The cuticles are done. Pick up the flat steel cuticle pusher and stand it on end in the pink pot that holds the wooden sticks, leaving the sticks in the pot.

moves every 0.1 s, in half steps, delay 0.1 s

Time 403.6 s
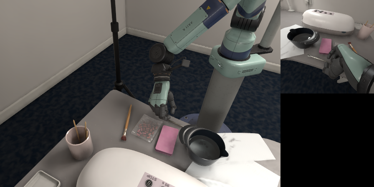C541 R535638371542587473446500416006t518532607i518562607m506543574r490540566l479539560e590525412

hold
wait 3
R501504497
R499508496
R501512494
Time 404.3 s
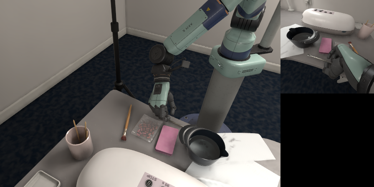C541 R535639370542587473446500416006t518532607i518562607m506543574r490540566l479539560e590526411

R499514496
R501514497
R500514500
R501512502
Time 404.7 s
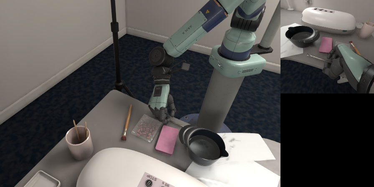C541 R535641370542587473446500416006t518532607i518562607m506543574r490540566l479539560e589528410

R500512500
R500512500
R500512500
R500512500
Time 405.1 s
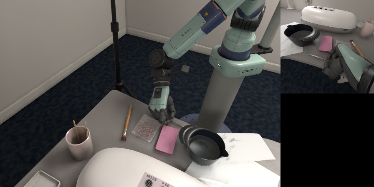C541 R535643370542587473446500416006t518532607i518562607m506543574r490540566l479539560e589529409

R500500500t499500500i500500501
Rt498500500
hold
hold
